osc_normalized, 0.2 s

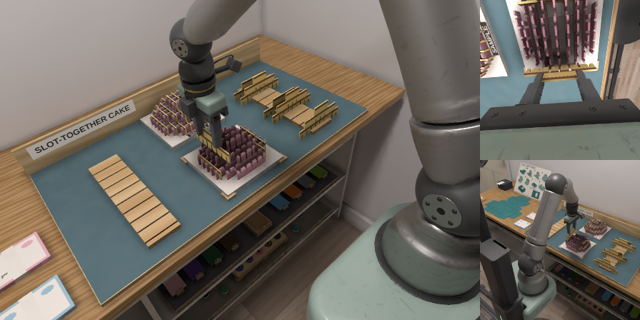R 508 101 129, 0 0 -100, -100 -1 0, 53. Base. Camera -6 394 600, 59 -43 -69, -64 -76 -8

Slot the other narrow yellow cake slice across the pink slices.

[0.001, -0.006, -0.083, 0.000, 0.000, 0.000, 0.14, 0.000, 0.000, 0.000]
